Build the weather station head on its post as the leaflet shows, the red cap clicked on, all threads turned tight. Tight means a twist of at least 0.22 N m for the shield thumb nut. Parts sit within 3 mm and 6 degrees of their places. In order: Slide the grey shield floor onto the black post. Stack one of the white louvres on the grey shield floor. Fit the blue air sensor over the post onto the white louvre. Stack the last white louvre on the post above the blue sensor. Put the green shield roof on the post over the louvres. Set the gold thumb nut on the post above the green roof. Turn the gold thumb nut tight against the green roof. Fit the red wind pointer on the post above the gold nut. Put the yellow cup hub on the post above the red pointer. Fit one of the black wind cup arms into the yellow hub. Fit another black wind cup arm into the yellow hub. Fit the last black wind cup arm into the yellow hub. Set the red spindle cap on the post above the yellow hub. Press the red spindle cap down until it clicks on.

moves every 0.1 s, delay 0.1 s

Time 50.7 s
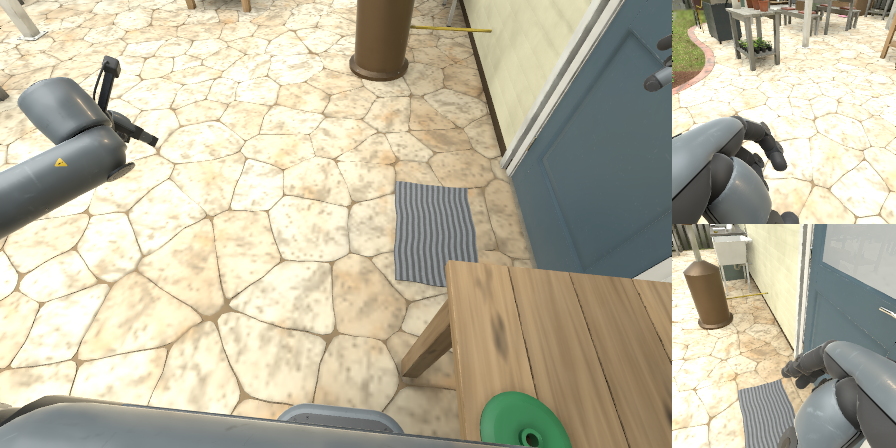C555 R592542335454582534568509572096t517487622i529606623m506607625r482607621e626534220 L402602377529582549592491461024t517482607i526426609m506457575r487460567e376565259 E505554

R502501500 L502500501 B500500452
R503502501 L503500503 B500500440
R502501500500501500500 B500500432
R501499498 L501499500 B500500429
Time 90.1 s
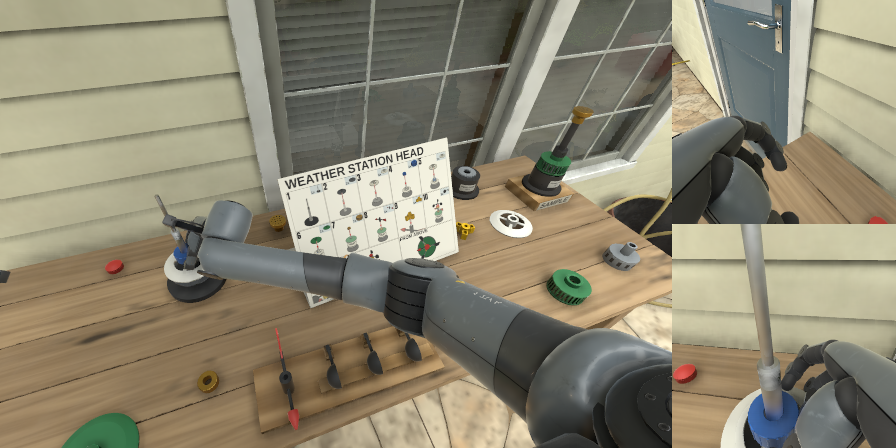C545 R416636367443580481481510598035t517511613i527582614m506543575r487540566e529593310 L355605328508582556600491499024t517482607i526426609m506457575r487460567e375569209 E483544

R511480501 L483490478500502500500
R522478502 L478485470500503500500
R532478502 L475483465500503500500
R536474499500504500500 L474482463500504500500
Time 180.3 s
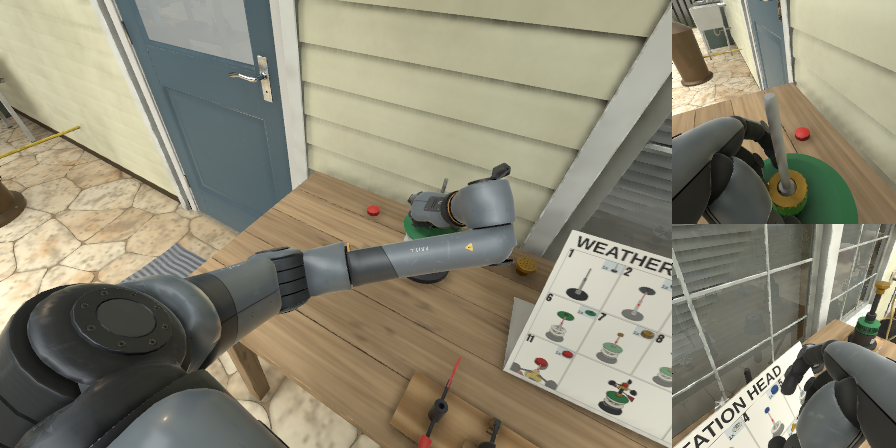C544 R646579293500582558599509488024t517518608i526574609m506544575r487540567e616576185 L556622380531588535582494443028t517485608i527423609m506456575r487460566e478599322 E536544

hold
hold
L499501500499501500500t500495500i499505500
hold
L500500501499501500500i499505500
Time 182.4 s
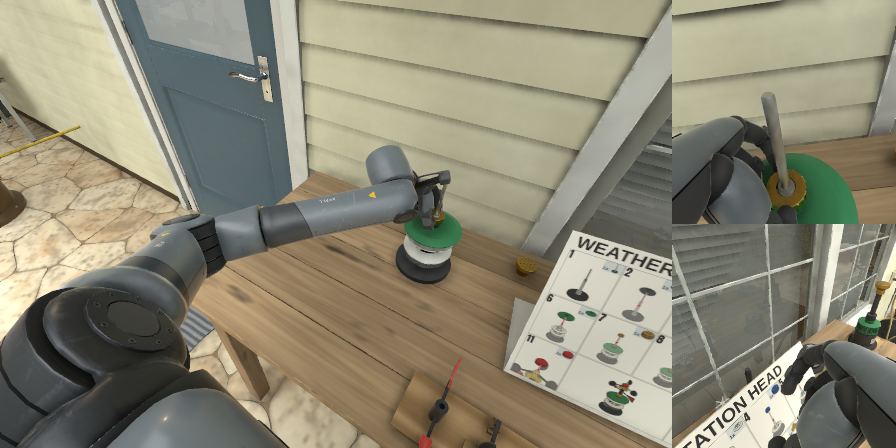C544 R646579293500582558599509488024t517518608i526574609m506544575r487540567e617576185 L556622381543588479467494406015t517476607i526432609m506456568r487460559e445588330 E536544

L503500502500543500500
L504500502500542500500m500499498r500499498
L504500501500540499500
L504500500500535499500
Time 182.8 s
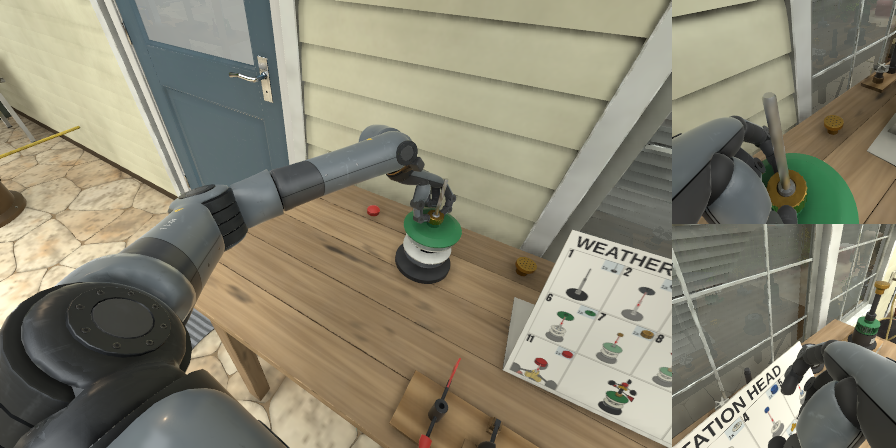C544 R646579293500582558599509488024t517518608i526574609m506544575r487540567e617576185 L557622381522588458418493444015t517476608i526433609m506456565r487459558e456579336 E536544

L503500500500529500500
L502500499500522500500
L502500499500515500500
L501500499500508501500
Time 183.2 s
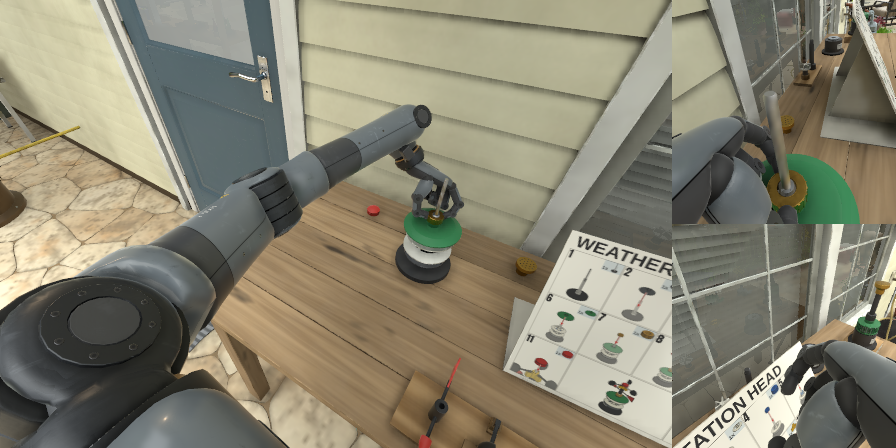C544 R646579293500582558599509488024t517518608i526574609m506544575r487540567e616576185 L557622381500588452400495492016t517476608i526433609m506455564r487458556e476573337 E536544

Lt501493498i499509496r500499500
L500500499500501501500i499510496
hold
hold
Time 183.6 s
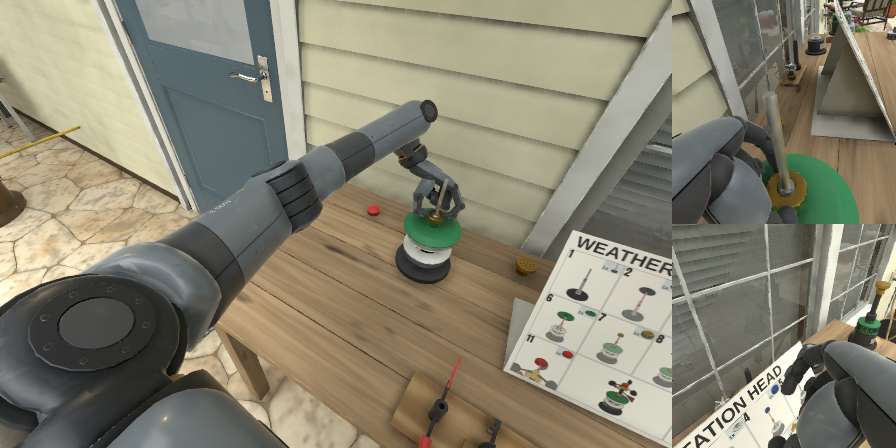C544 R646579293500582558599509488024t517518608i526574609m506544575r487540567e616576185 L557623381496588452400494499016t517476608i526433609m506455564r486457556e482570336 E536544

Lt501494498i500508497
L500500499500499500500t500498499i500503499
Lt500501500i500499500
L500500499500498500500t500502500i500499500
L500500500500493500500t500503500i500498500
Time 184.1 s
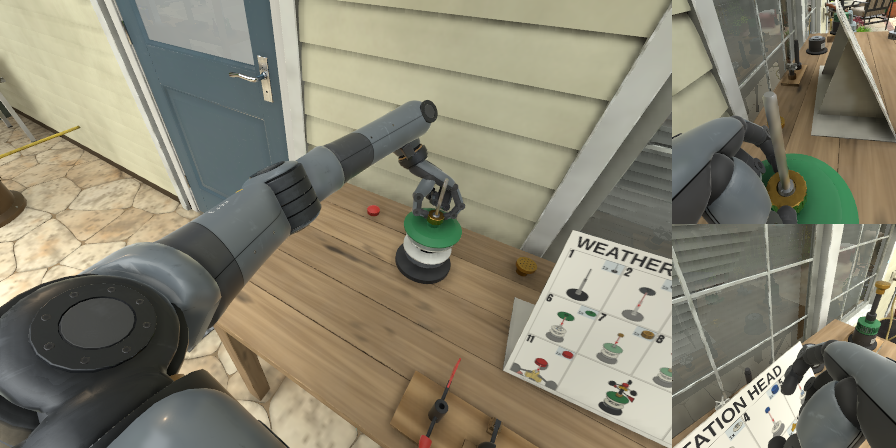C544 R646579293500582558599509488024t517518608i526574609m506544575r487540567e617576185 L557622381496588452400494498017t517476608i526432609m506455564r486457556e481571336 E536544

L499500500500488500500t500503500i500498500
L498500500500482500500t501506500i501494500m500500502r500501502
L497500500500476500500t501507500i501493499m500501505r500501505
L496500500500469500500t501504500m500500506r500501505
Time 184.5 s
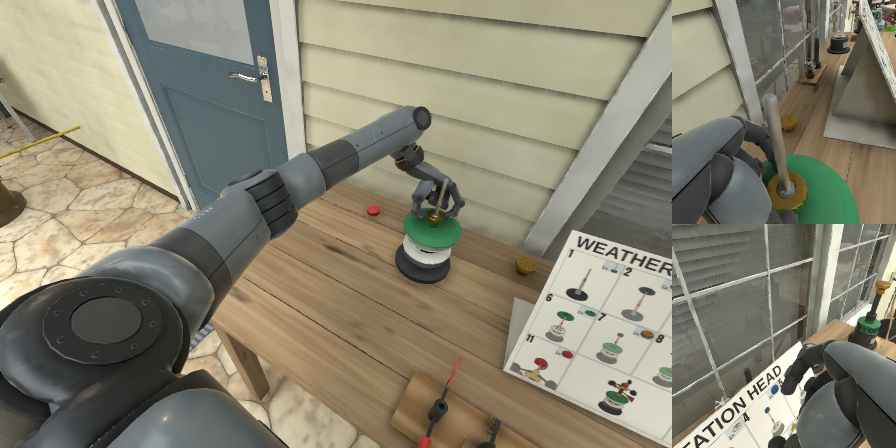C544 R646579293499582558599509488024t517518608i526574609m506544575r487540567e616576185 L557622381502588452401494485021t516480608i526430610m506455564r486457556e470576337 E536544

L496500499500464500500t500501500i500497500m500500506r500501505
L497500497500461500500m500500506r500501505
L498500496500459500500r500501505
L499500495500458500500m500500503
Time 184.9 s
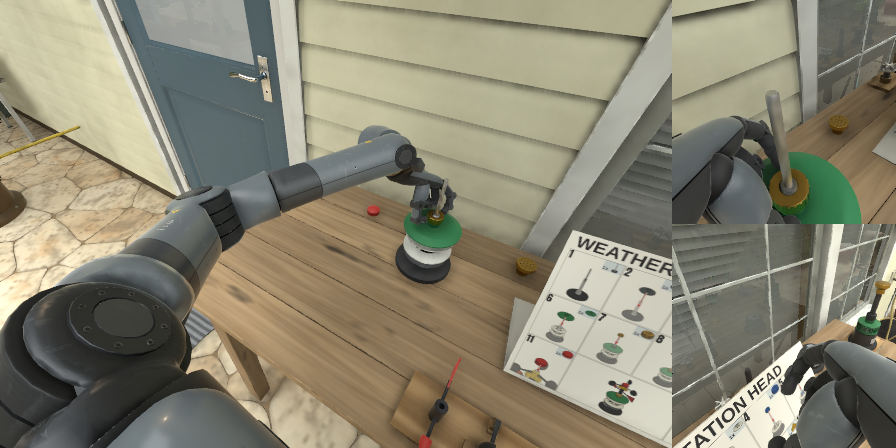C544 R646579293499582558599509488024t517518608i526574609m506544575r487540567e617576185 L556622382526588461424493435029t517484608i527423609m506456572r487459563e450581335 E536544

L500500495500457499500
L500500496500457499500m500500501
L500499497500456500500
L500499498500456500500e526520493
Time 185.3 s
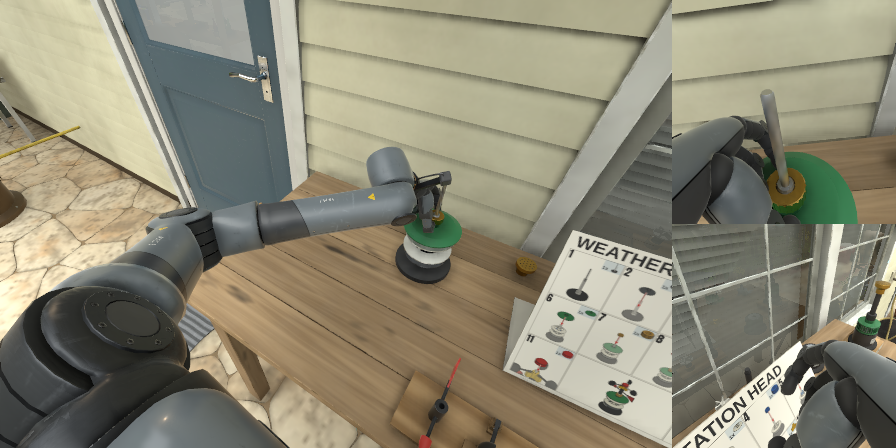C544 R646579293500582558599509488024t517518608i526574609m506544575r487540567e617576185 L556622381544588484477493403029t517484608i527423609m506456574r487459566e445588330 E536544

L500500498500456500500
L501501497500457501500
L502501497500460502500e546508495
L502500497500465502500
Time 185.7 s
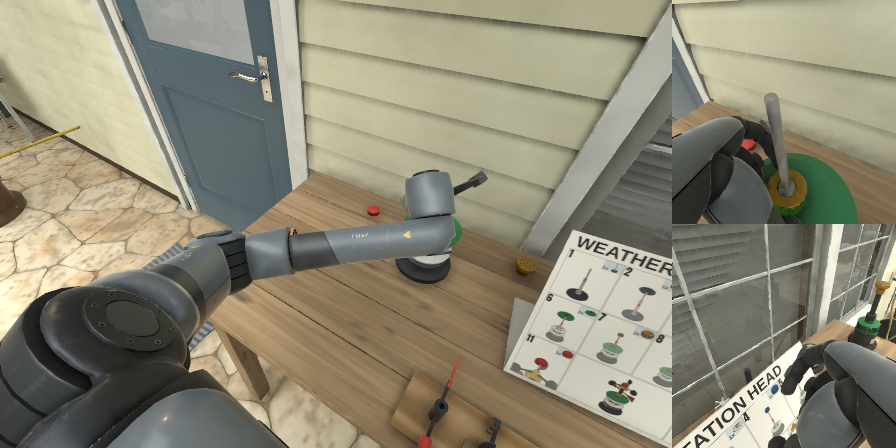C544 R646579293500582558599509488024t517518608i526574609m506544575r487540567e617576185 L556622380546588513540493409029t517484608i527423609m506456575r487459566e458596327 E536544

L501500498500471501500
L500500498499478501500
L500500499499484501500
L500500499500491501500
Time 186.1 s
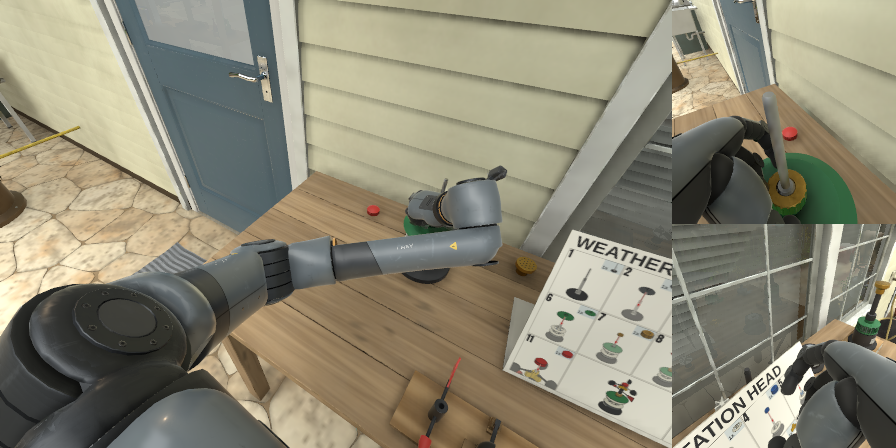C544 R646579293500582558599509488024t517518608i526574609m506544575r487540567e616576185 L556622380537588530573493432029t517484608i527423609m506456575r487459566e473597324 E536544

hold
hold
L500500500
Lt500498500i500502500
Lt500495500i499505500
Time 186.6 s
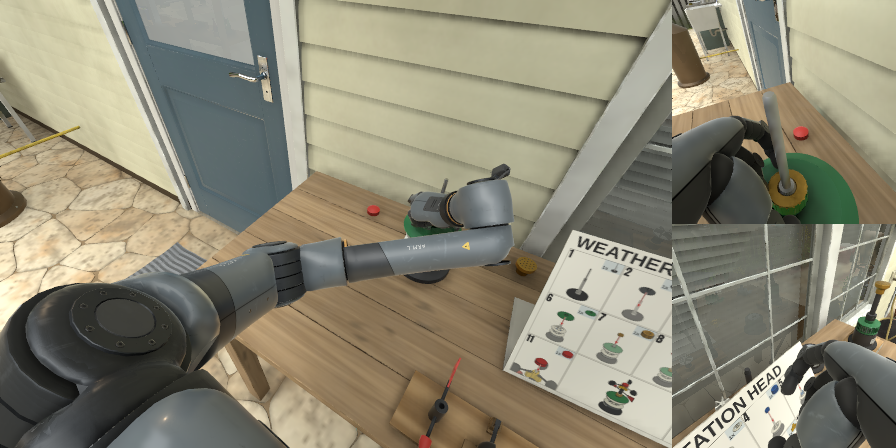C544 R646579293500582558599509488024t517518608i526574609m506544575r487540567e616576185 L556622380532588534580493440029t517484608i527423609m506456575r487459566e477597324 E536544

hold
L500499500500501500500t500496500i499505500
L500499501500502500500t500497500i499505500
L499500501i499505500
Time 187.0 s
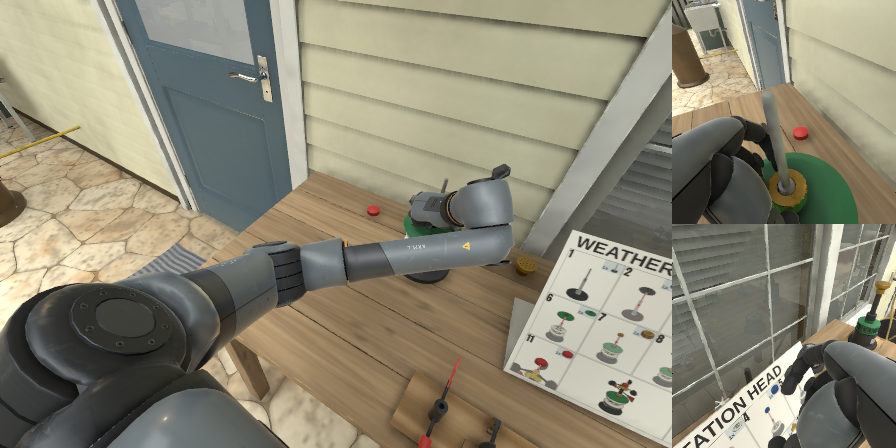C544 R646579293500582558599509488024t517518608i526574609m506544575r487540567e616576185 L556622380532589533580494440021t517480608i526428609m506456575r487459566e476597324 E536544

L499500500500502499500t500498500i499505500
L500500500500506499500t500501500i500501500
L500500500500511500500t500499499i500503498m500500499e485498505
L499500501500518500500t501495498i500507496m500500497r500500497
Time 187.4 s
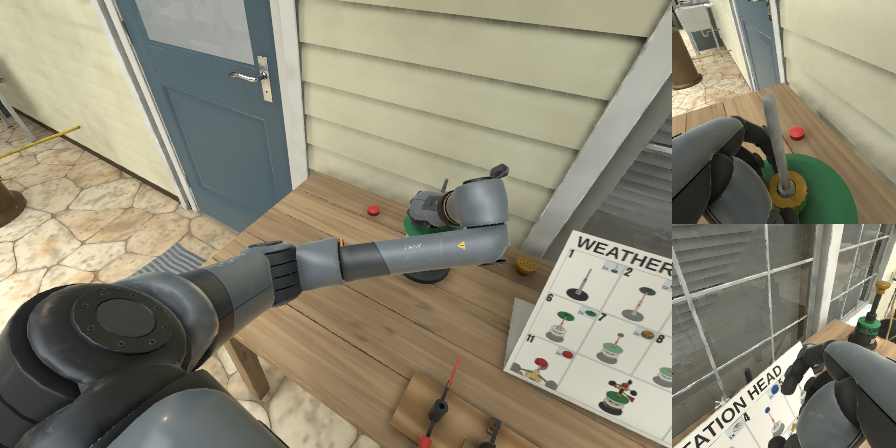C544 R646579293500582558599509488024t517518608i526574609m506544575r487540567e616576185 L556622380535588532576493436018t517478608i526432610m506456575r487459566e474597324 E536544

L499500501500524500500t501492498i499509496
L499500502500530500500m500500497r500500497
L499499503500536500500t500492498i499510497m500500497r500500497e459491507
L500499503500541500500m500500497r500500497
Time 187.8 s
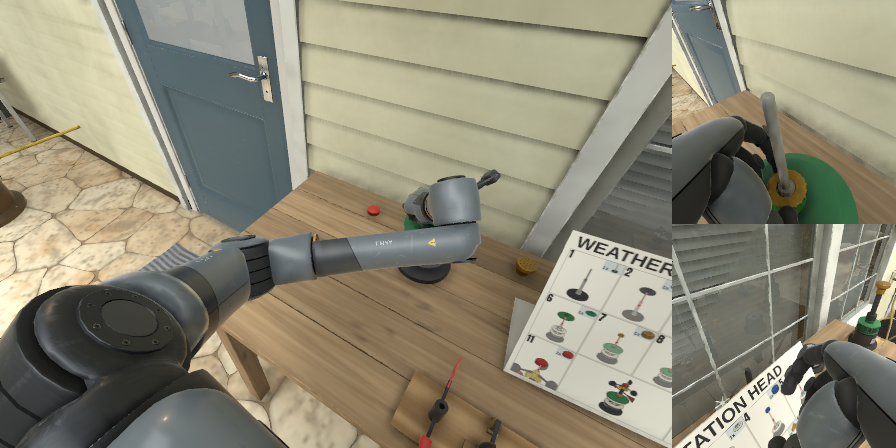C544 R646579293499582558599509488024t517518608i526574609m506544575r487540567e616576185 L556622380543588518550493414016t517477607i526433608m506456572r487459564e462596326 E536544

L500500503500543499500t501492498m500500497
L501500503500544499500m500500497r500500497
L501501503500544500500e479475511
L502501503500543500500m500500497r500499497
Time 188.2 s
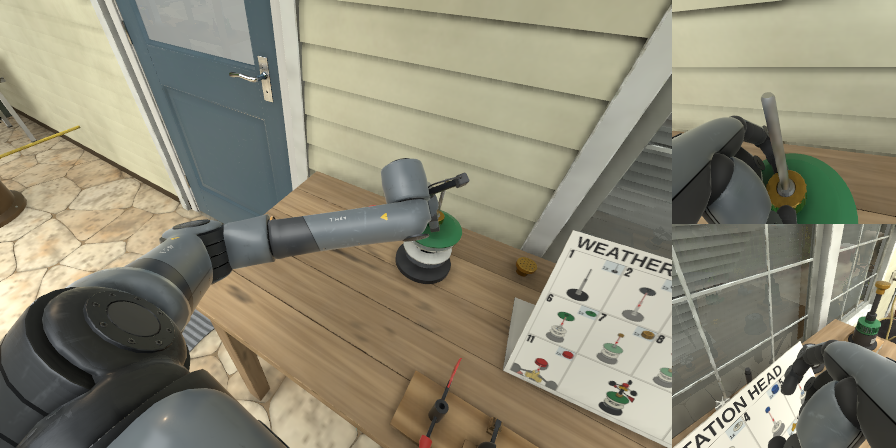C544 R646579293500582558599509488024t517518608i526574609m506544575r487540567e617576185 L556622381546588489489494401016t517476607i526433609m506456568r487459560e447590329 E536544

L502501503500542500500
L503501503500541500500
L503501503500541500500m500499498r500499499
L504500502500541500500
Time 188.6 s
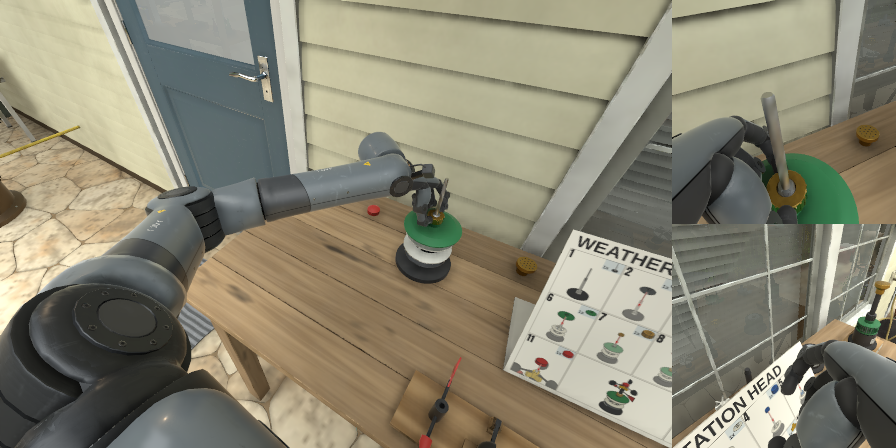C544 R646579293500582558599509488024t517518608i526574609m506544575r487540567e617576185 L557622381533588467438494422016t517476608i526433609m506456565r487458558e447579335 E536544

L505500501500541500500
L504500500499536500500
L504500500499531500500
L503500499500524500500
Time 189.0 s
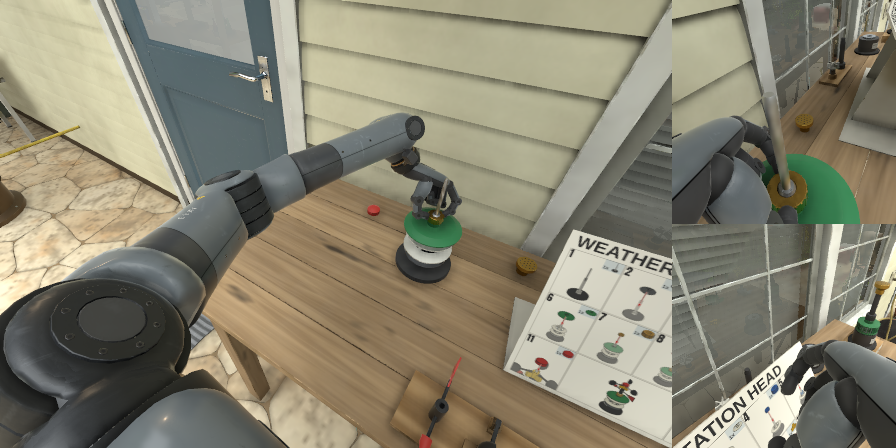C544 R646579293500582558599509488024t517518608i526574609m506544575r487540567e617576185 L557622381507588453403495475016t517476608i526433609m506455564r486457557e466575338 E536544

L502500499500517500500
L502500499500511501500
hold
hold
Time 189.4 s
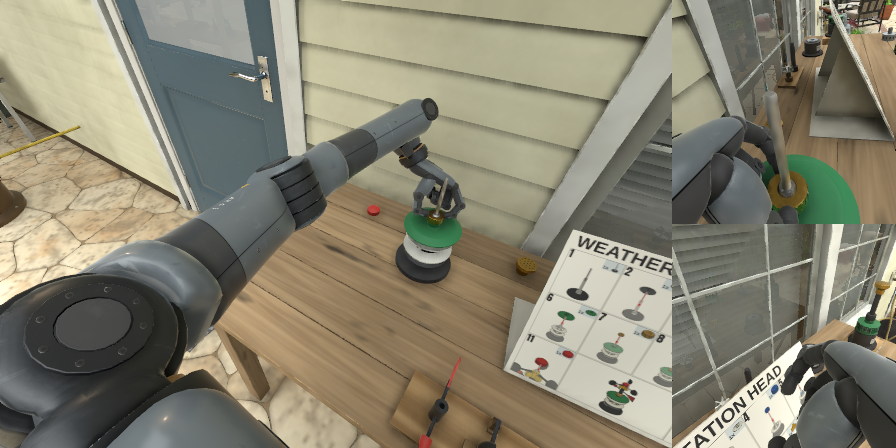C544 R646579293500582558599509488024t517518608i526574609m506544575r487540567e617576185 L557622381495588453400495502016t517477608i526433609m506455564r486457557e485568336 E536544

hold
Lt500494498i499506497
L500500499500499501500t500499500i500502500
L500500499500498501500t500501500i500499500
L500500499499498501500t500502500i500499500
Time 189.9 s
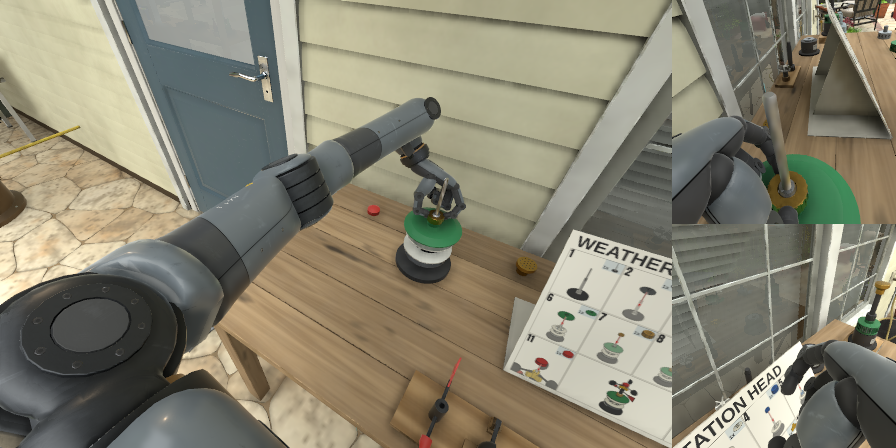C544 R646579293500582558599509488024t517518608i526574609m506544575r487540567e617576186 L558622381494588453400495503017t517477608i526433610m506455564r486457557e485568336 E536544

L500501499499494501500t500503500i500498500
L500501500500489500500t500503500i500498500
L498500500500482500500t501507501i501492500m500501503r500501502
L497500500500476500500t501508500i501493499m500501507r500501505
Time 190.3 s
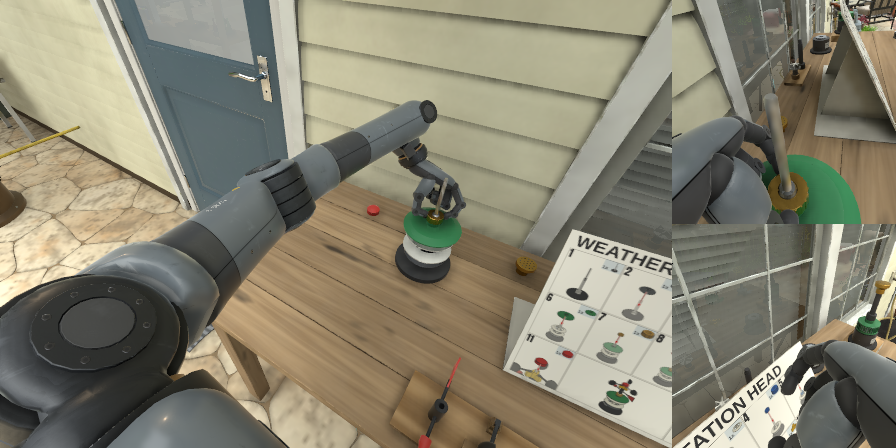C544 R646579293499582558599509488024t517518608i526574609m506544575r487540567e616576185 L557622381498588453400494493021t517480608i526431610m506455564r486457557e477571337 E536544

L496500499500470500500t501505499m500502507r500502507
L496500498500465500500t500500499m500500507r500502506e446507497
L497500497500461500500m500500505r500501505
L498501496499460500500t499498500e463508491
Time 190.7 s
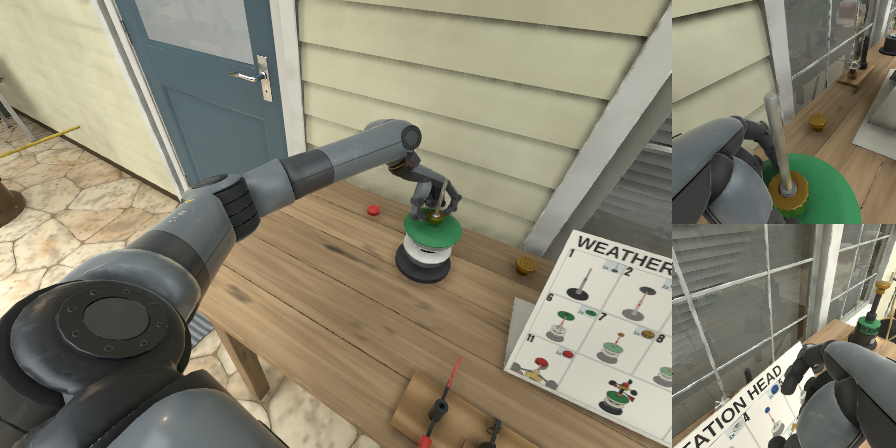C544 R646579293499582558599509488024t517518608i526574609m506544575r487540567e617576185 L557622382515588455409494458030t518486608i527424609m506457570r487459562e456577337 E536544

L499500495499460499500e476520487
L499499496500459499500t500499500m500500501e488525486
L500499497500458500500
L500500497500457500500
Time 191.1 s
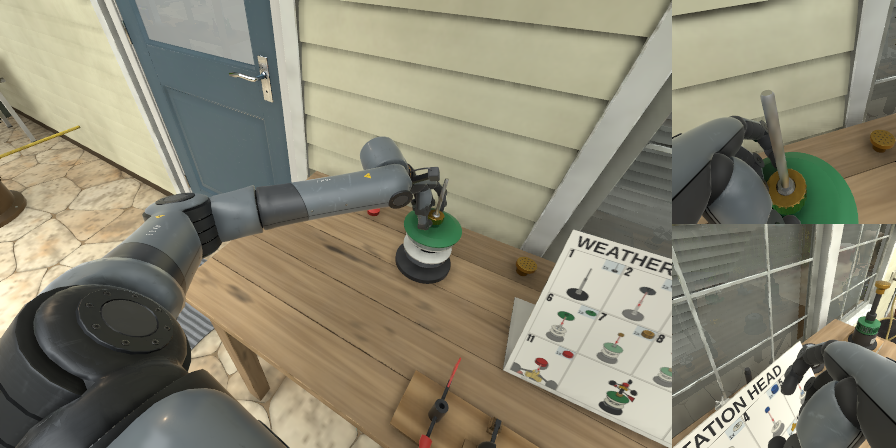C544 R646579293499582558599509488024t517518608i526574609m506544575r487540567e617576185 L556622381537588471449493414028t517484608i527424609m506456574r487460566e444583332 E536544

L500500497500457500500
L500500497500457500500
L501500497500458500500e537515495
L501501497500461501500
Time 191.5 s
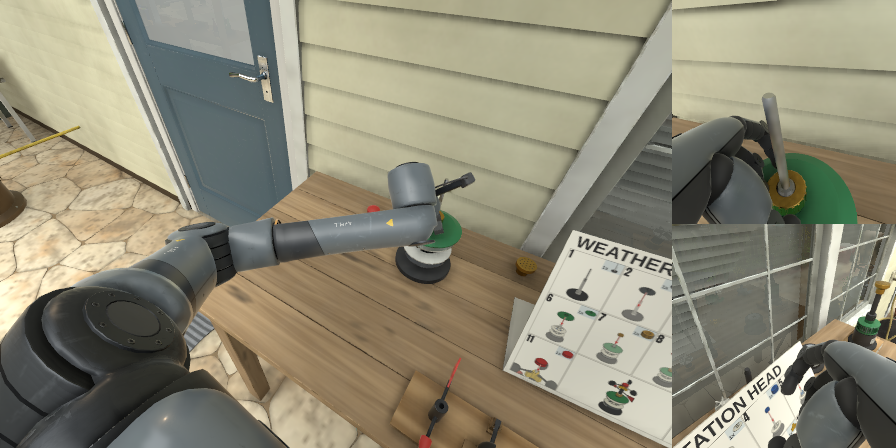C544 R646579293500582558599509488024t517518608i526574609m506544575r487540567e617576185 L556622381548588498509493401028t517484608i527424609m506456575r487460566e451593328 E536544

L501500497500466501500
L501500497500471501500
L501500498500478501500
L501501499499485501500
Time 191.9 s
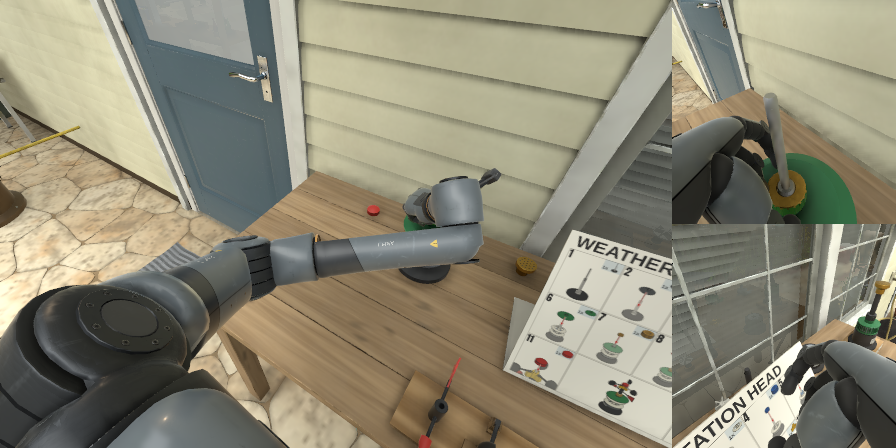C544 R646579293500582558599509488024t517518608i526574609m506544575r487540567e616576185 L556622380542588523559493419028t517484608i527424609m506456575r487460566e467597326 E536544

L501500499499492501500
L500500499500497501500
hold
hold
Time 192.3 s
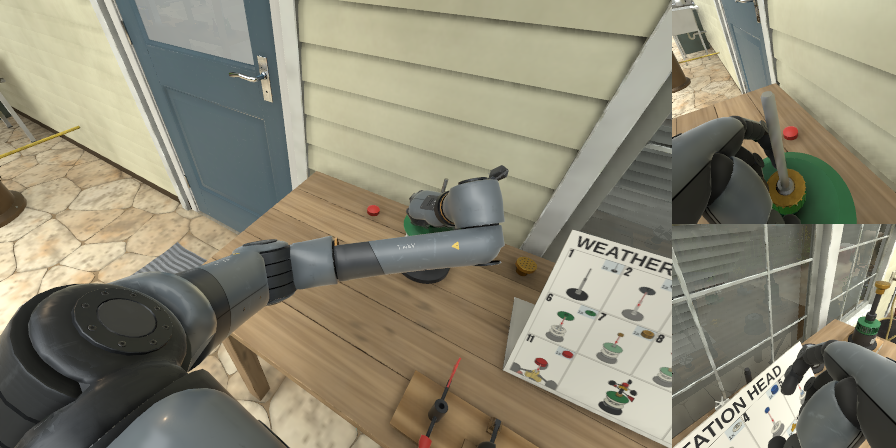C544 R646579293500582558599509488024t517518608i526574609m506544575r487540567e616576185 L556622380536588530573493432028t517484608i527424609m506456575r487460566e473597324 E536544

L499500501t500497500i500502500
L499501501500501500500t500494500i500505500
hold
L499500500500502500500i500505500
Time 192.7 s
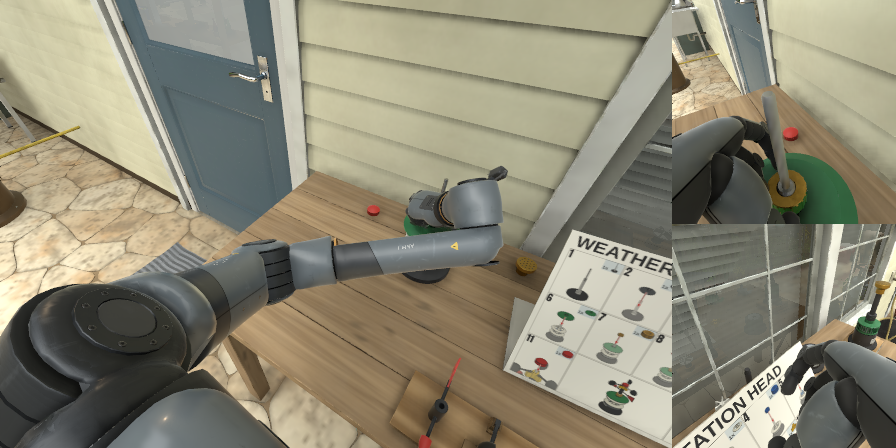C544 R646579293500582558599509488024t517518608i526574609m506544575r487540567e616576185 L556622380536588530573493432023t517480608i526427609m506456575r487460566e472597325 E536544

Li500505500
L500500500499502500500t500499500i500505500
L500500500499506500500t500503499i500505500e492497504
L499500501500511500500t500500499i500501499
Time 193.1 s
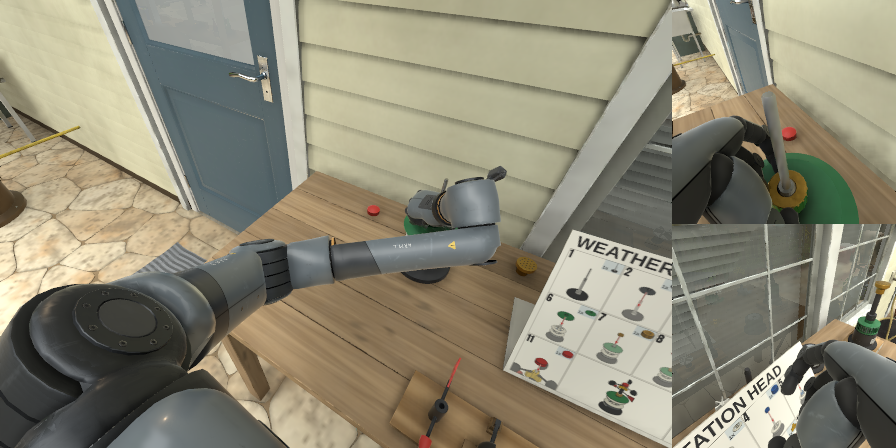C544 R646579293500582558599509488024t517518608i526574609m506544575r487540567e616576185 L556622380537588528571493429018t517478608i526431609m506456575r487460566e471597325 E536544

L499500501500517500500t500496499i500504498m500500498r500500498
L500500501500523500500t501492498i500507497m500500497r500500497
L500499502500529500500t500492498
L499499503500534499500t500491498i499509497m500500497r500500497e462489506
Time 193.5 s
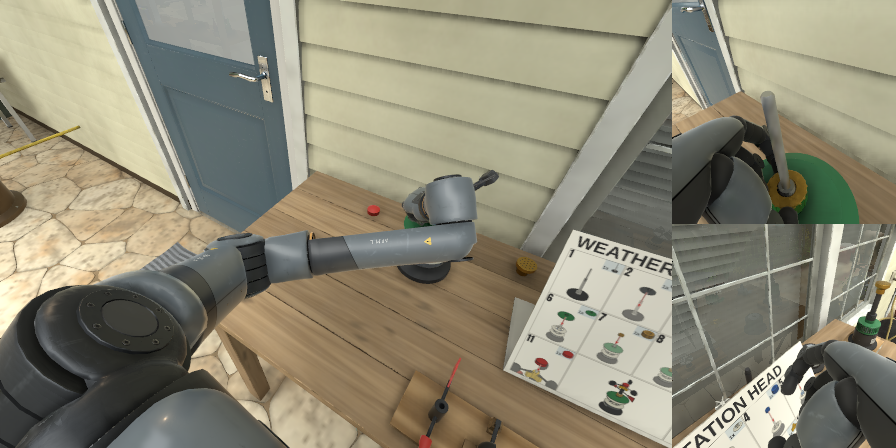C544 R646579293499582558599509488024t517518608i526574609m506544575r487540567e616576185 L556622380543588519552493415017t517478607i526433608m506456573r487460565e463596327 E536544

L500500503500538499500t501492498i499510497m500500497r500500497
L500500504500540500500m500500497
L500500504500541500500t502492498m500500497r500500497
L501500503500541500500i499510496m500500497
